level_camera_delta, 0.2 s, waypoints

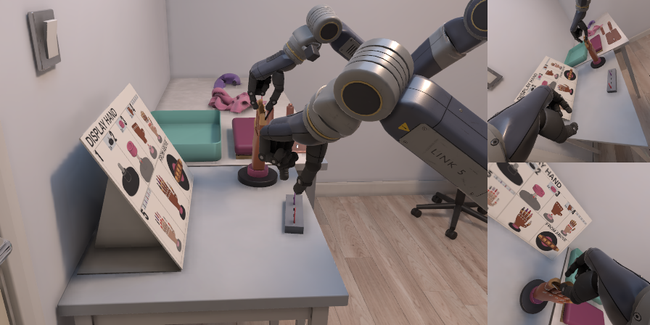R 47 273 1030, -9 98 17, -99 -10 4, 6, tips 16 32 124, 15 62 126, 6 44 74, -10 40 66, -22 39 60. L 74 272 590, -10 98 17, 49 20 -85, 11, tips 15 -28 124, 15 -66 126, 6 -44 74, -10 -40 66, -21 -39 59. Base. Camera 494, 0 38 92, 100 0 0

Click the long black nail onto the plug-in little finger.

R501501499500500500506t501495501i500500500m500500500r500500500l500500500 L500500500500500500499t500500500i500500500m500500499l500500500 B500500500
